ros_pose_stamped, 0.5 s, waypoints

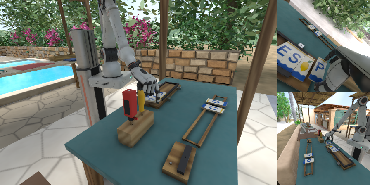R 444 -276 66, 1 -7 -100, 96 -27 3, 69, tips 22 8 177, 21 132 179, 9 64 89, -15 61 80, -31 60 72. Base. Camera 638 -987 419, -30 87 -39, 95 32 -4
pose: {position: {x: 0.4438, y: -0.2756, z: 0.0656}, orientation: {x: 0.797, y: 0.603, z: -0.017, w: 0.032}}
gripper: {position: 0.0688}
thumb: {thumb_x: 0.0217, thumb_y: 0.0080, thumb_z: 0.1768}
index: {index_x: 0.0210, index_y: 0.1325, index_z: 0.1788}
middle: {middle_x: 0.0089, middle_y: 0.0638, middle_z: 0.0885}
ring: {ring_x: -0.0146, ring_y: 0.0611, ring_z: 0.0796}
little: {little_x: -0.0311, little_y: 0.0596, little_z: 0.0724}
base: {forward: 0.0000, left: 0.0000, turn_left: 0.000}

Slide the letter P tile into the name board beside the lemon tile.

pose: {position: {x: 0.4363, y: -0.2723, z: 0.0515}, orientation: {x: 0.795, y: 0.605, z: -0.020, w: 0.025}}
gripper: {position: 0.0538}
thumb: {thumb_x: 0.0226, thumb_y: 0.0397, thumb_z: 0.1740}
index: {index_x: 0.0225, index_y: 0.1018, index_z: 0.1792}
middle: {middle_x: 0.0089, middle_y: 0.0639, middle_z: 0.0885}
ring: {ring_x: -0.0150, ring_y: 0.0616, ring_z: 0.0792}
little: {little_x: -0.0301, little_y: 0.0589, little_z: 0.0732}
base: {forward: -0.0001, left: 0.0000, turn_left: 0.000}
